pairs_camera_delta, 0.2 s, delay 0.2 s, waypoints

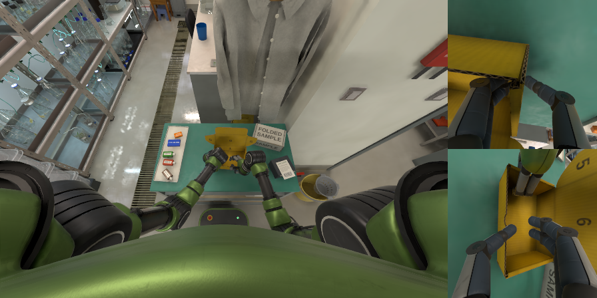R 54 84 918, -45 -13 89, -6 -98 -17, 19, tips 0 -18 145, 12 18 147, -12 18 147. L -68 78 1016, 12 18 98, -99 -2 12, 3, tips 0 10 142, 12 -10 143, -12 -11 145. Base. Head 0 63. Camera 967, 0 -45 -89

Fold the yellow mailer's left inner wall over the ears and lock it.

R: position x=-38 y=-31 z=+9 rotation rx=+14.9 ry=-13.0 rz=-20.0 grip=+1 thumb thumb_x=+0 thumb_y=+0 thumb_z=+0 index index_x=+0 index_y=+0 index_z=+0 middle middle_x=+0 middle_y=+0 middle_z=+0 | L: position x=+0 y=+2 z=+2 rotation rx=+0.3 ry=+0.0 rz=+0.0 grip=-3 thumb thumb_x=+0 thumb_y=-17 thumb_z=-8 index index_x=+0 index_y=+15 index_z=-5 middle middle_x=+0 middle_y=+18 middle_z=-9 | base forward=+0 left=+0 turn_left=+0.0 | head pan=+0.1 tilt=+0.0
